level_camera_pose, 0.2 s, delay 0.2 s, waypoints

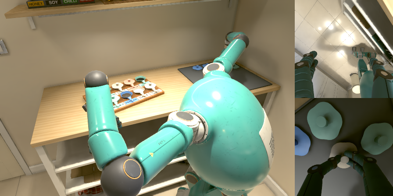R 590 685 1451, -2 100 1, 99 2 -12, 6, tips 0 -13 145, 12 9 146, -12 12 147. L -168 522 527, -1 100 0, 49 0 87, 126, tips 0 75 145, 12 -74 147, -12 -74 147. Base. Camera 1578, -2 56 83, 100 4 0
R648671613498600501599502488006t500500500i500500500m500500500 L458630382499600500549500587126t500500500i500500500m500500500 B500500500

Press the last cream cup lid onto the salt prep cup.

R646660612498600501599502489000t500514494i500491496m500487495 L458631382500600500549500587126
